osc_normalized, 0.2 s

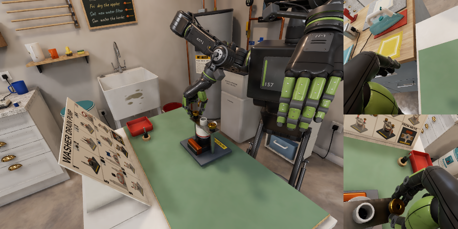R 417 -221 155, 0 2 -100, 52 -86 -1, 18, tips 15 28 124, 25 63 126, 6 60 125, -10 40 64, -21 39 57. L 526 95 304, 0 0 -100, -100 0 0, 96, tips 15 12 123, 21 -106 124, 4 -106 125, -13 -107 122, -28 -104 102. Base. Camera 911 131 496, -62 -61 -49, -64 76 -12

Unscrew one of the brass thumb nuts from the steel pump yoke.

[0.002, -0.010, 0.000, -0.006, -0.005, 0.705, 0.93, 0.000, 0.000, 0.000, 0.000, 0.000, 0.000, 0.000, 0.000, 0.000, 0.000, 0.000, -0.015, 0.005, 0.000, -0.008, 0.002, -0.007, 0.000, 0.000, 0.000, 0.000, -1.00, 0.000, 0.000, 0.000, 0.000, 0.000, 0.000, 0.000, 0.000, 0.000, 0.000, 0.000, 0.000, 0.000, 0.000, 0.000, 0.000, 0.000, 0.000]
